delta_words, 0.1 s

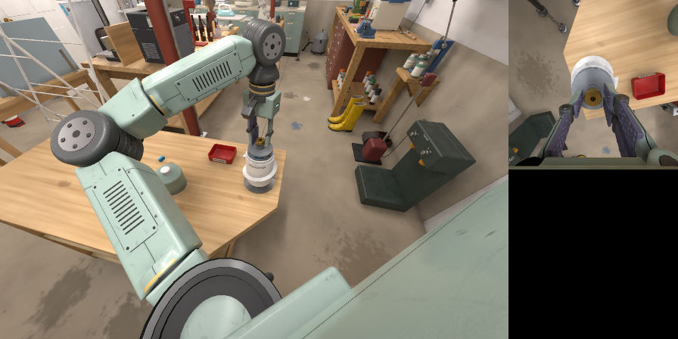R 20 334 419, 0 100 0, -88 0 48, 34. Base. Camera 548, 0 75 66, 100 0 0

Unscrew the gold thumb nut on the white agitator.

R right 0 tipaway 0 close 12 B500500500
